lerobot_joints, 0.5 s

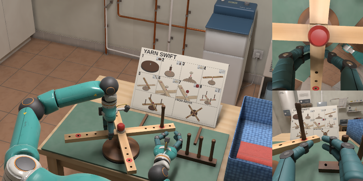R joints 39 13 -22 118 -31 -51 130, 612 -93 124, 100 8 -2, 8 -100 -1, 20, tips 0 -19 145, 12 18 146, -12 19 146. L joints 101 54 -59 90 -90 101 -90, 543 148 115, 0 1 -100, -85 -52 0, 27, tips 0 22 145, 12 -23 146, -12 -22 146. Torso joints 416. Base. Camera -645 -374 1225, 78 27 -57, 34 -94 2
{"right_j1.pos": 39.4, "right_j2.pos": 13.2, "right_j3.pos": -21.8, "right_j4.pos": 117.5, "right_j5.pos": -30.8, "right_j6.pos": -51.4, "right_j7.pos": 130.3, "right_grip.pos": 16, "right_thumb_x.pos": 0.0, "right_thumb_y.pos": -19.1, "right_thumb_z.pos": 144.8, "right_index_x.pos": 11.5, "right_index_y.pos": 18.3, "right_index_z.pos": 146.5, "right_middle_x.pos": -11.5, "right_middle_y.pos": 18.6, "right_middle_z.pos": 146.2, "left_j1.pos": 100.9, "left_j2.pos": 53.6, "left_j3.pos": -59.5, "left_j4.pos": 89.9, "left_j5.pos": -90.4, "left_j6.pos": 101.2, "left_j7.pos": -90.1, "left_grip.pos": 22, "left_thumb_x.pos": 0.0, "left_thumb_y.pos": 21.8, "left_thumb_z.pos": 145.0, "left_index_x.pos": 11.5, "left_index_y.pos": -22.7, "left_index_z.pos": 146.4, "left_middle_x.pos": -11.5, "left_middle_y.pos": -22.3, "left_middle_z.pos": 146.4, "t1.pos": 416.4, "forward.pos": 0.0, "left.pos": 0.0, "turn_left.pos": 0.0}

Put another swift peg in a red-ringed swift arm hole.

{"right_j1.pos": 27.7, "right_j2.pos": 17.4, "right_j3.pos": -17.4, "right_j4.pos": 118.9, "right_j5.pos": -34.9, "right_j6.pos": -41.1, "right_j7.pos": 136.2, "right_grip.pos": 16, "right_thumb_x.pos": 0.0, "right_thumb_y.pos": -19.2, "right_thumb_z.pos": 144.8, "right_index_x.pos": 11.5, "right_index_y.pos": 18.4, "right_index_z.pos": 146.4, "right_middle_x.pos": -11.5, "right_middle_y.pos": 18.7, "right_middle_z.pos": 146.2, "left_j1.pos": 100.9, "left_j2.pos": 53.6, "left_j3.pos": -59.5, "left_j4.pos": 90.0, "left_j5.pos": -90.4, "left_j6.pos": 101.1, "left_j7.pos": -90.0, "left_grip.pos": 10, "left_thumb_x.pos": 0.0, "left_thumb_y.pos": -10.4, "left_thumb_z.pos": 128.8, "left_index_x.pos": 11.5, "left_index_y.pos": 6.1, "left_index_z.pos": 134.5, "left_middle_x.pos": -11.5, "left_middle_y.pos": 6.5, "left_middle_z.pos": 134.3, "t1.pos": 416.7, "forward.pos": 0.0, "left.pos": 0.0, "turn_left.pos": 0.0}
